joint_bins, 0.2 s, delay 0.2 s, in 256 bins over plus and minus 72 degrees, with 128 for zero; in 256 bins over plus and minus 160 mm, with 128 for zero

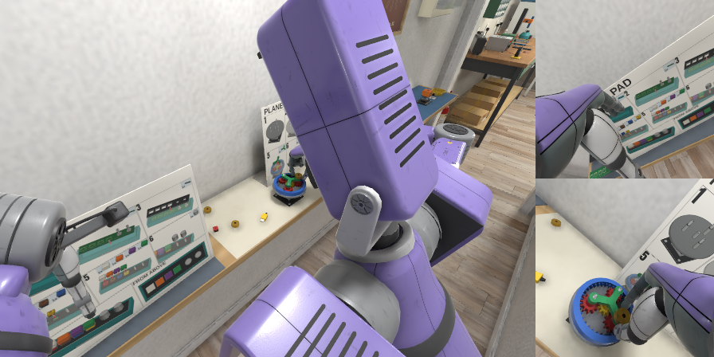R joints 131 94 -107 124 69 -57 33, 440 -363 977, 0 0 -100, 100 6 0, 14, tips 12 27 124, 15 67 126, 7 45 63, -10 43 56. L joints 38 102 23 129 96 -81 43, 391 308 1173, 0 0 -100, -100 0 0, 96, tips 15 12 123, 21 -106 124, 4 -106 125, -13 -107 122. Torso joints 424. Base. Camera 33 302 1544, 50 -62 -61, -76 -65 3

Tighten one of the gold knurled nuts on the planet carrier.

128 128 128 126 133 129 121 49 129 128 128 128 128 128 128 128 131 128 128 131 128 128 128 128 128 128 128 255 128 128 128 128 128 128 128 128 128 128 128 128 128 128 128 128
